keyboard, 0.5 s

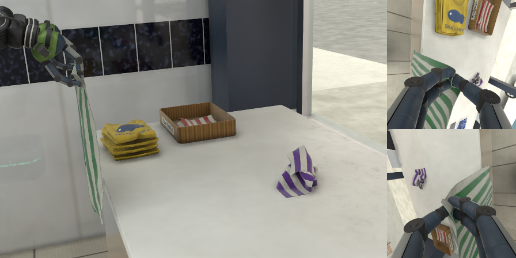R -320 257 1282, 56 83 8, -81 56 -18, 0, tips 0 -4 145, 12 3 146, -12 4 147. L -400 257 1531, 50 83 25, 76 -56 32, 0, tips 0 6 145, 12 -4 145, -12 -4 147. Base. Camera 644, -2 30 95, 100 5 0

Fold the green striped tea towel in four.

-
